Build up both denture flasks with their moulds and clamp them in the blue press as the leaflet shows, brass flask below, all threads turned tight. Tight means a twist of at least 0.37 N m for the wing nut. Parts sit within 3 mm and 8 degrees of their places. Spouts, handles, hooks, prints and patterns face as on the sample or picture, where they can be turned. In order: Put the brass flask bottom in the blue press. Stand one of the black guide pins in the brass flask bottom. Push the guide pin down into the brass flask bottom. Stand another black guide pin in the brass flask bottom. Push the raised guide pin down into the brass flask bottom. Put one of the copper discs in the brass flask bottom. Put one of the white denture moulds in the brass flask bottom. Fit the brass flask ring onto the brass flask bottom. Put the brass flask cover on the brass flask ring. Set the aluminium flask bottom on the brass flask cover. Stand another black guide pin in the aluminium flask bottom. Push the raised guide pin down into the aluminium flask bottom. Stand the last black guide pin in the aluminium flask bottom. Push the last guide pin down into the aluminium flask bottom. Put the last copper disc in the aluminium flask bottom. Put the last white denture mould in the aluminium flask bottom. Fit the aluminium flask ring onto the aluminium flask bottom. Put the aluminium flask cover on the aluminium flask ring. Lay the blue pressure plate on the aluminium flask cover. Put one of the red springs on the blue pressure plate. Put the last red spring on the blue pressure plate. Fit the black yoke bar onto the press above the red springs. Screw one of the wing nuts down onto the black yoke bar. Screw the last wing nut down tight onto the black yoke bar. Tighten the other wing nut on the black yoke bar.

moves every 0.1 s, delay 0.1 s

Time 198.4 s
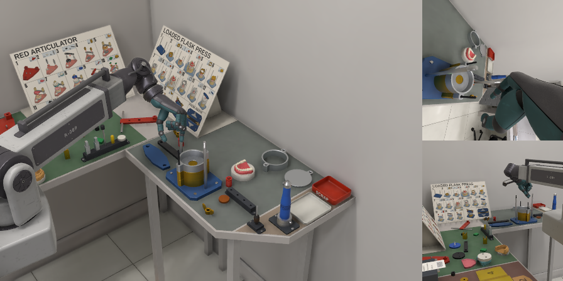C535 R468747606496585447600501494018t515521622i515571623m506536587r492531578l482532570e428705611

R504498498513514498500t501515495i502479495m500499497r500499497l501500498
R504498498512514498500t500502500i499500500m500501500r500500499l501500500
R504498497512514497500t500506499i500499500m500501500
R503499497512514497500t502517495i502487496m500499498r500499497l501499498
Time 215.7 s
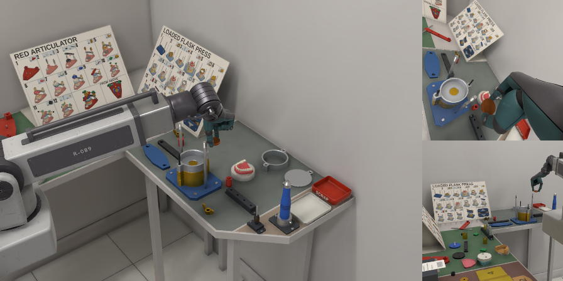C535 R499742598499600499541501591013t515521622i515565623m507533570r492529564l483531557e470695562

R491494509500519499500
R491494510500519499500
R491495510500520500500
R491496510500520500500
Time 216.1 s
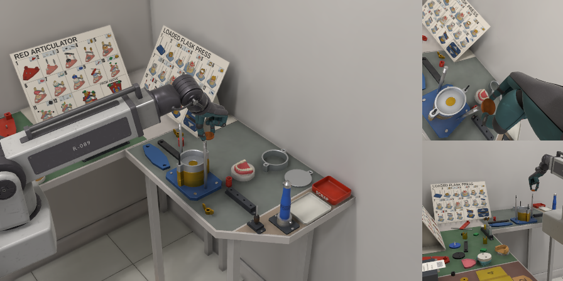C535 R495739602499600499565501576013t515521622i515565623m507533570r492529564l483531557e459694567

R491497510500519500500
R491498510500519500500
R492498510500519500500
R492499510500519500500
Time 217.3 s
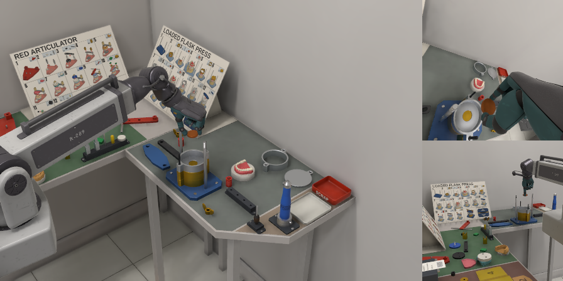C535 R483749614500600500600500503013t515521622i515565623m507533570r492529564l483531557e439699591

R499547501
R500537499500500501500
R501524499
R501511500
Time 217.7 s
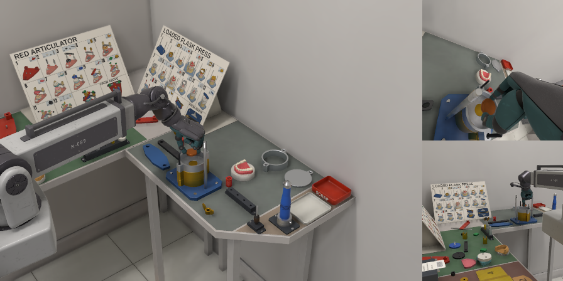C535 R482766614499600500600501499013t515521622i515565623m507533570r492529564l483531557e437714594

hold
hold
R503508499499500501500
R505517499498500502500
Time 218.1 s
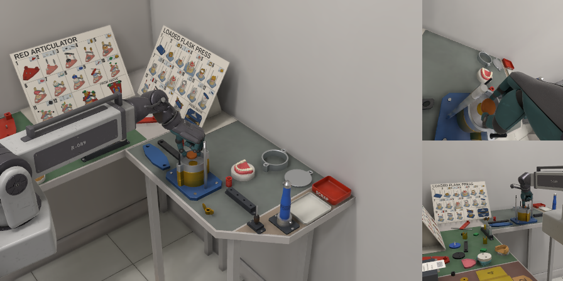C535 R482768614499600500600501499013t515521622i515565623m507533570r492529564l483531557e438716594

R505517500
R503511500
R501505499
hold
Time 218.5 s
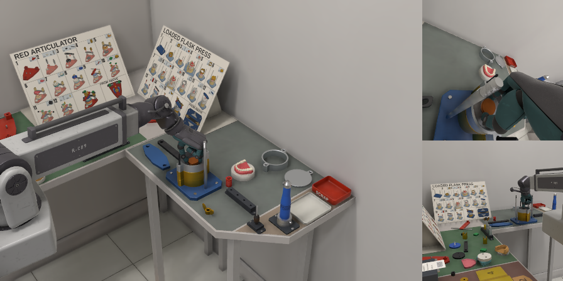C535 R483774614497600498600503499013t515521622i515565623m507533570r492529564l483531557e440721595

hold
hold
Rt498495500i500502500l501500500
Rt498493500
Ri500502500
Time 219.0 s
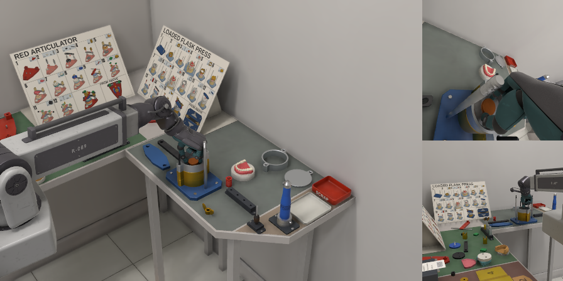C535 R483774614498600498600502499016t514519622i515567623m507533570r492529564l483531557e439721595

R501500500t499497500i500503500
Ri501503500
Rt500501500
Ri502501500
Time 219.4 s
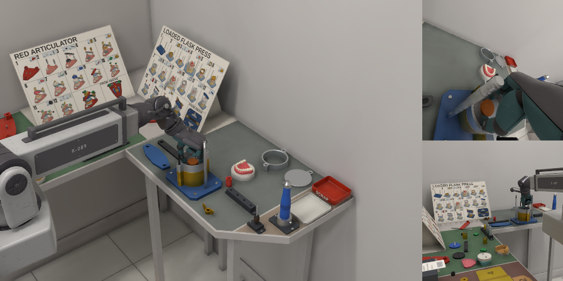C535 R483774614498600498600502499021t513515622i516569623m507533570r492529564l483531556e439721595

hold
Ri502501500
hold
Ri502501500
hold
R501498500t502500500i496508500m500503513r499501510l499501511
R501490500t502497500i496511500
R501478499t501493500i498514500
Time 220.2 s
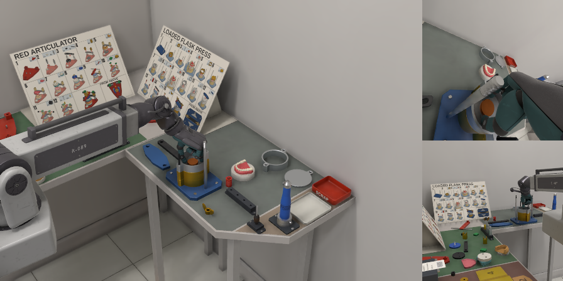C535 R483774614498600498600502499022t514516622i519573623m507533573r492529566l483531559e439721595

R502463499t500490500i498515499m499502507r500501503
R502452499i499514498r500501503l500501502
R502446500i499505499r500501503l500501502
R503446500500502500500i500499500m500500501l500501502
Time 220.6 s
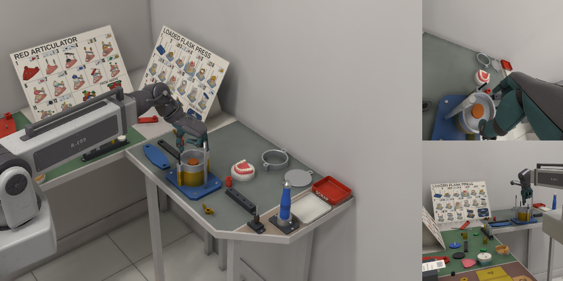C535 R483760614498600498600502499041t515507622i515590622m506536586r492530575l482532567e439709594

R510458501501508500500l500500503
R519475503503513500500
R525496504504517500500
R526513504503519499500
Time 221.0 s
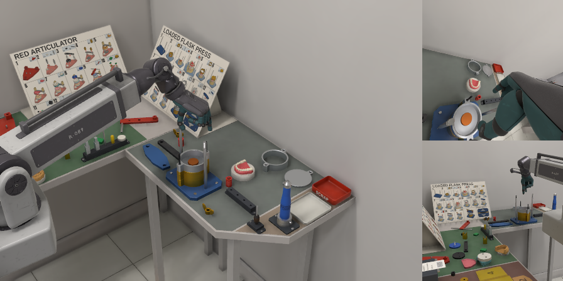C535 R487742615498600501599502489042t515506622i515589622m506536587r492531578l482532570e443695597

R526522505503519498500
R526523505503519498500
R526524505503519498500
R526524505503519498500
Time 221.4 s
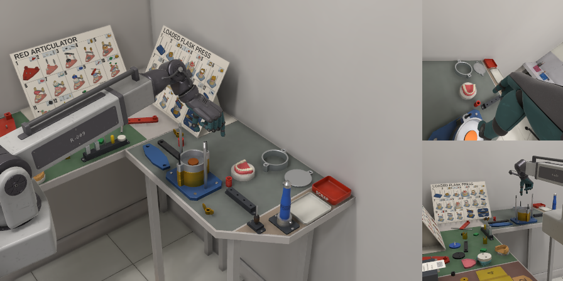C535 R498750617500600506593502463042t515506622i515589622m506536587r492531578l482532570e453701604

R525524505503519498500
R525524504503519497500
R525523505503519497500
R525523505503519497500
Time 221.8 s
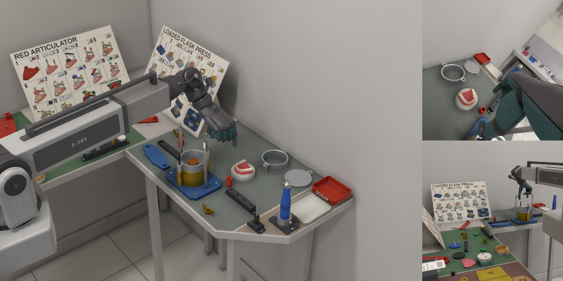C535 R508760619506599510579502439042t515506622i515589622m506536587r492531578l482532570e463710612

R525523505502519497500
R525524505502518497500
R524524505502518497500
R522524504501516497500
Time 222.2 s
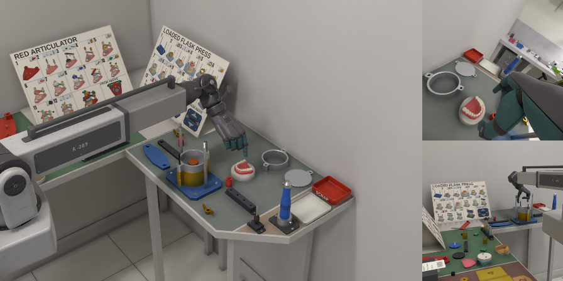C535 R519770622513599511559501419042t515506622i515589622m506536587r492531578l482532570e475719620

R515523503501511498500
R506521501
R501512500500501500500
hold
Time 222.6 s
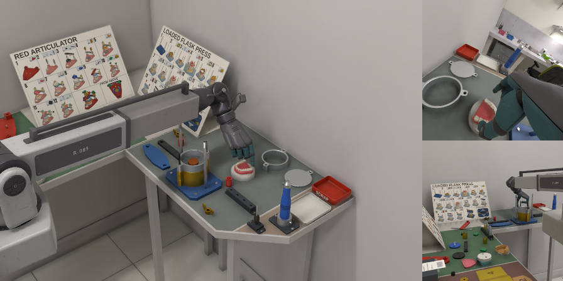C535 R525779623517598510545501411042t515506622i515589622m506536587r492531578l482532570e482728626

hold
hold
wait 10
R501507500500501500500
R501514500500502500500
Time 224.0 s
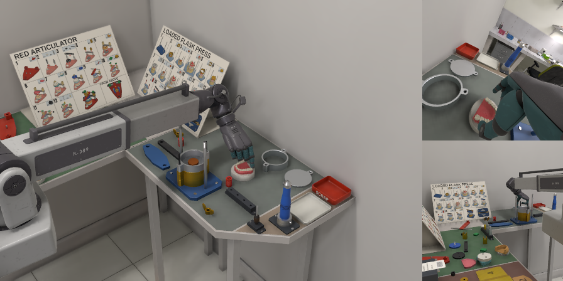C535 R525780623517598509545501411042t515506622i515589622m506536587r492531578l482532570e482729626

R501517500
R501514500
R500509499
hold
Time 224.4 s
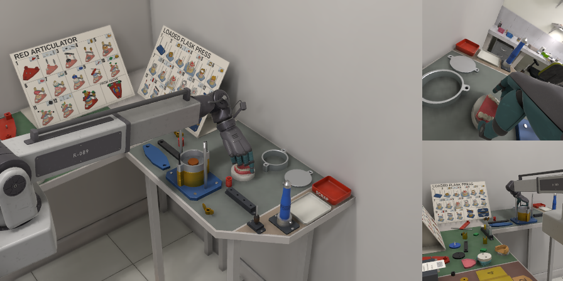C535 R525786623518598509543501410042t515506622i515589622m506536587r492531578l482532570e483734626

hold
hold
R501500500
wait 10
Rt500502500i500488501
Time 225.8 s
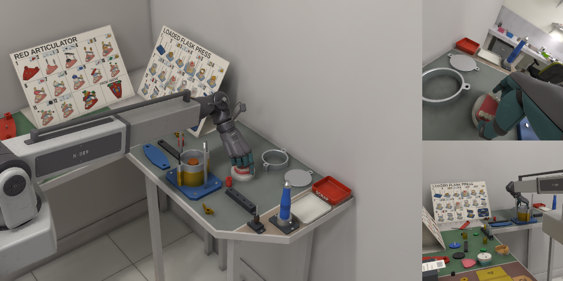C535 R525787623517598509543501410042t515506622i515589622m506536587r492531578l482532570e483735626

Rt500505500i500487501
Rt500509500
Rt500509500i500499500
Rt500501500i500495500
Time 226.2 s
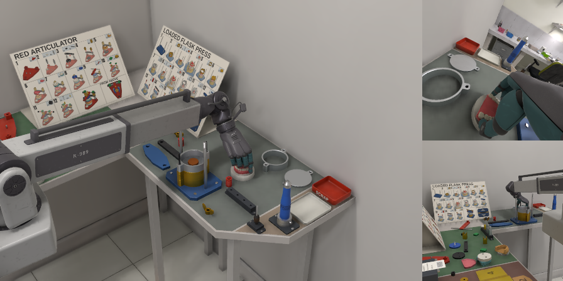C535 R525787623517598509543501410033t515510622i515579623m506536587r492531578l482532570e483735626

Rt501507500i501484499m500499496r500499496l501500497
Rt501515498i502475497m500498496l502499496
Rt501520497m500498496r500499496
Rt502525496i503475496m500498496r500499496l502500496
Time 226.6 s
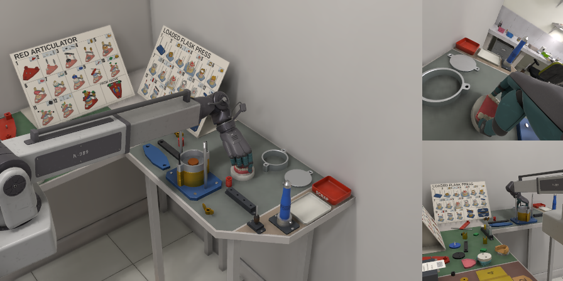C535 R525787623517598509543501410031t515510622i515576623m506535583r492530575l482531567e483735626

Rm500498496r500499496l502500496
R501495499t501523495m500499496r500499496l501499496
R501486499m501499496r500499496l501499496
R501473499t501521496i502476496m501499496r500499496l500499496
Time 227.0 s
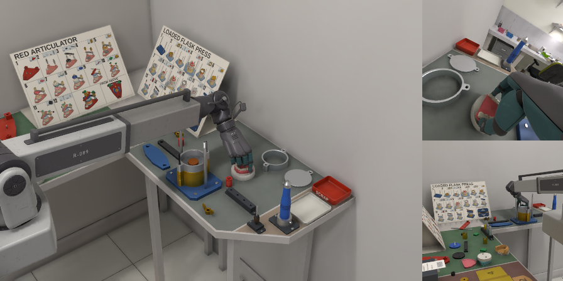C535 R525786623517598509543501410029t515511623i516577623m506533579r492529571l483531562e483735626

R500460500t501521496i502474496m500499496r500499496
R499452500i502474495m500499496r500499496l500500498
R496448499499499500500
R490449497499498500500t501522495m500500497r500500497l501501499
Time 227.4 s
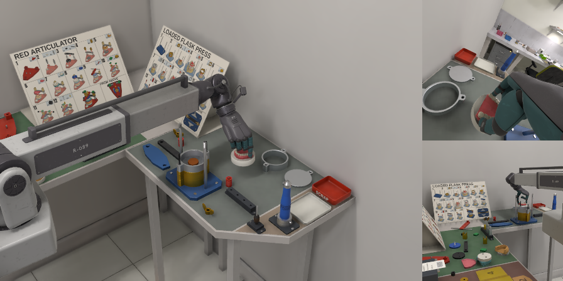C535 R525769623517598509543501410029t515511623i514577623m507532574r492528567l483530558e482721626

R481451495500496500500t500519496i503477496
R471460493500494500500t500522496i504475496m500501498
R462468492500493500500i504474496m500501498r499501498
R455477490500492500500t500522495
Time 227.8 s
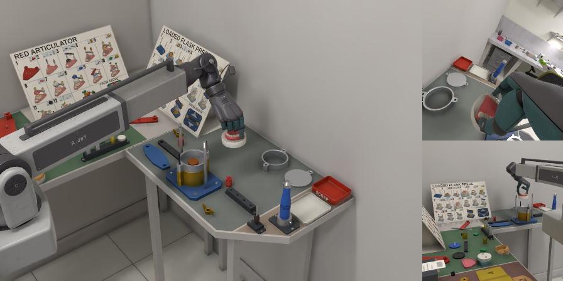C535 R515750621517598510549500413029t515511623i515577623m507532571r492528565l484531557e474704623

R451484490500490500500r500501498
R451495490500490501500
R451506490500490501500
R461519491500492501500
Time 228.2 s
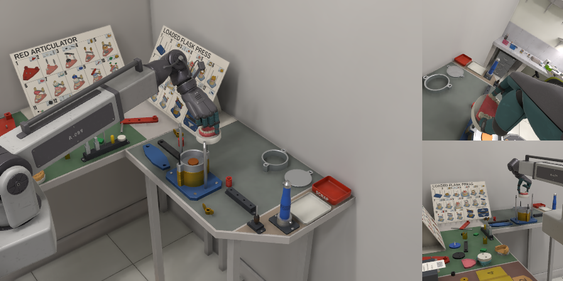C535 R494745617516598512561500421029t514511623i515578623m507533570r492529565l483531557e452699614

R474532494500495501500
R487535497500498501500
R496529499
R500517500
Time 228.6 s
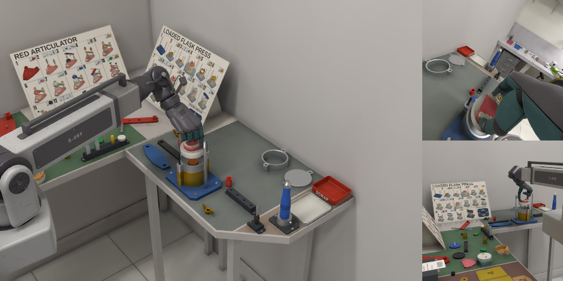C535 R484758615515598513566500425029t514511623i515578623m507533570r493529565l483531557e440708608

R501507500
R501501499
hold
hold
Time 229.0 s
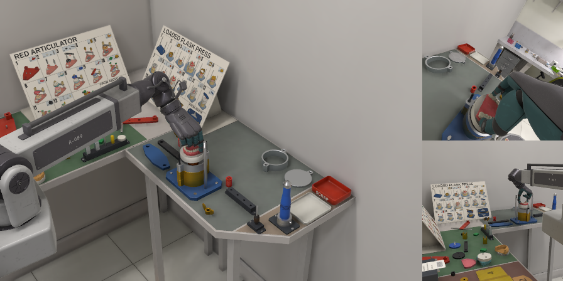C535 R484761615514598513566501425029t514512623i515578623m507533570r493529565l484531557e440712609

hold
R502500500
R503500500497501503500
R504501500495503505500
R503503500496503504500
R502505500
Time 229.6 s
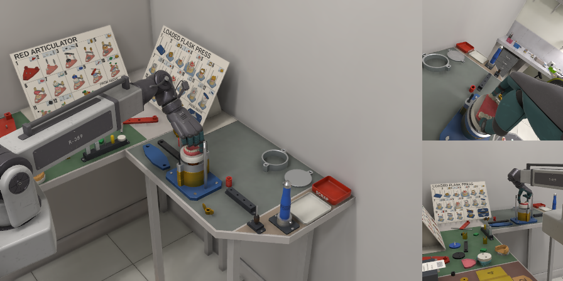C535 R484761615511599509565500424029t514512623i515578623m507533570r493529565l484531557e442712611

R501505500
R501505499
R501506499
R501506500
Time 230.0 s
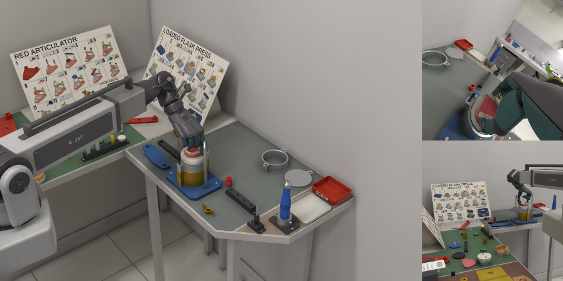C535 R485763615510599508564500423029t514512623i515578623m507533570r493529565l484531557e443713612

R501505500
R501505500
R501505499t502522495r499500498
R501506499
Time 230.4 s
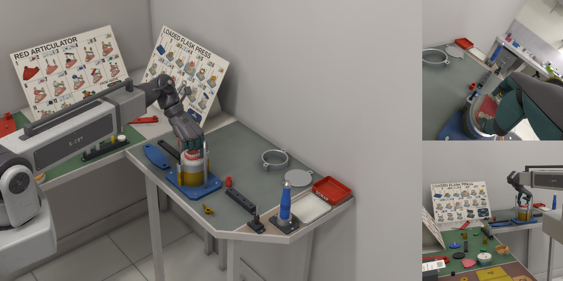C535 R485766615510599508564500423029t514511623i515578623m507533570r493529565l484531557e443716612

R501506499
R501506500
hold
hold
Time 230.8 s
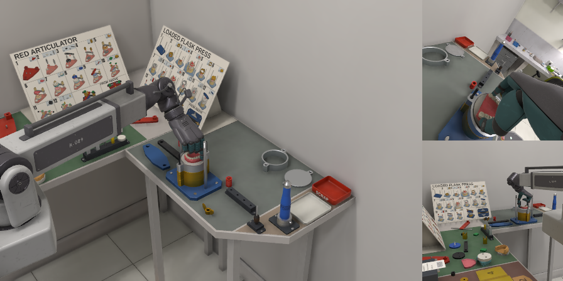C535 R485768615510599508564500423029t514512622i515578623m507533570r492529565l483531557e443718612

hold
Rt498495500i499505500
Ri499506500
Ri499508499
Rt499495499
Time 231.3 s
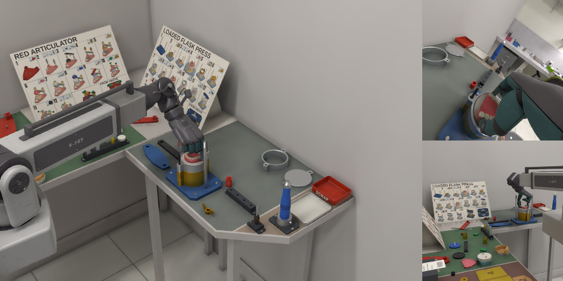C535 R485768615510599508564500423033t513509622i514581623m507533570r492529565l483531557e443718612

Rt500497499i503502500l500500501
R501500499t500499500i504502500
Rt500501500i504501500
Rt500502500i504499500l501500500
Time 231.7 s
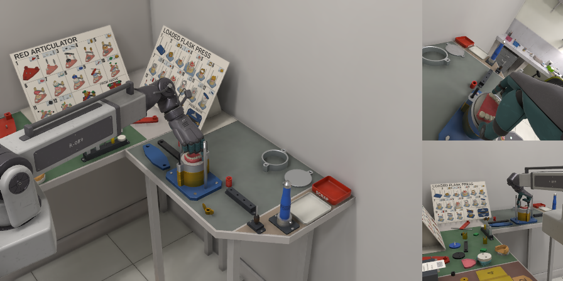C535 R485768615510599508564500423040t513505622i516586623m507533570r492529564l483531557e443718612

Ri503497500
hold
hold
R501489500t502503500i495502500m499503513r500502510l500501511
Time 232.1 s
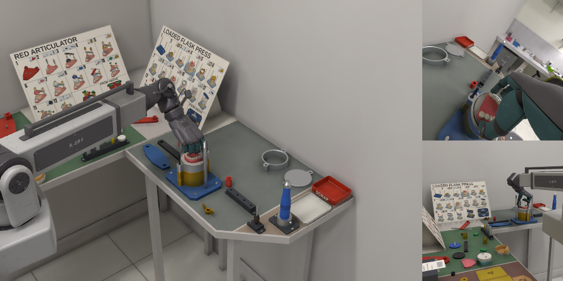C535 R485768615510599508564500423037t513506622i520584623m507533570r492529564l483531556e443718612

R503477500500499500500t502499500i495505499
R511465503500496501500t502495500i496508499m500503511
R522462507499493501500t501491500i499509498m500502507r499501503l500500503
R537476512499489501500t501489500i500510498r499501503l500501502
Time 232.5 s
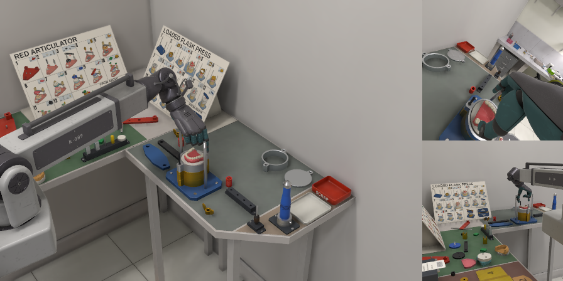C535 R487757616509599508567500425044t515504622i515591622m506536583r492531575l483531566e444711612

R549496515498485501500t500489500i500510497l500501502
R555511517498483502500t500491500i500508497r500500502l500501502
R556519518498483501500l500501502
R555521518498483501500i500502499
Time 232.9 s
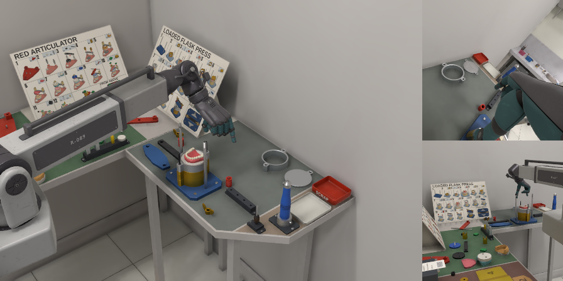C535 R507756623504600506581500441063t515492622i515602619m506536586r491531578l482532568e460707615

R554521517498483501500l500500502
R554521517498483500500
R553521517498483500500
R554522517498483500500
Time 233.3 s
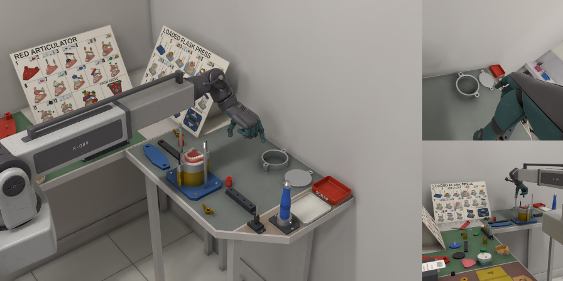C535 R529765630501600503593500463065t515490622i515603618m506536586r491531578l482532570e480713619

R552523517498484500500
R544530514499486500500
R533537511499489500500
R518535506500494499500
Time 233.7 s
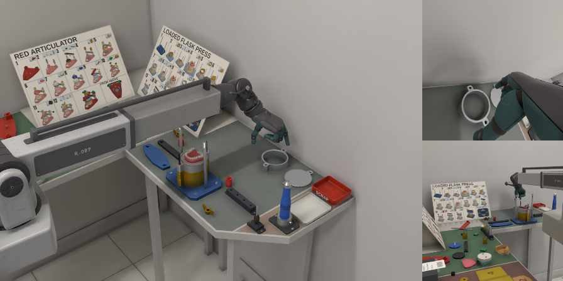C535 R549776636500600500599501483065t515490622i515603618m506536586r491531578l482532570e499722623

R506527502
R501516499
R500506499
hold
